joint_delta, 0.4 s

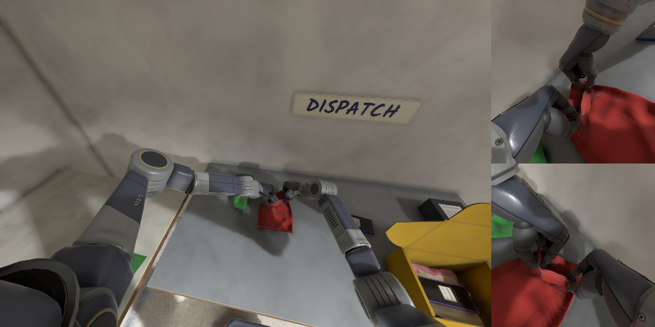R joints 15 40 -39 56 43 -51 -14, 632 -75 19, -2 19 -98, 90 44 6, 0, tips 16 37 125, 16 52 126, 6 45 63, -10 43 56, -22 42 51. L joints 13 78 -123 62 59 -19 60, 602 -4 20, 0 -15 -99, -91 41 -6, 0, tips 17 -35 124, 17 -52 126, 7 -45 63, -10 -42 56, -22 -42 51. Torso joints 617. Base. Head 10 42. Camera 116 14 685, 73 13 -67, 17 -98 0

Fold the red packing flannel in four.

R485524504464511486506524t499483499i499523499m500499507r500497509l501498506 L489502498468640501379523t498513500i498476499m499501511r500502509l501502505 B500500500
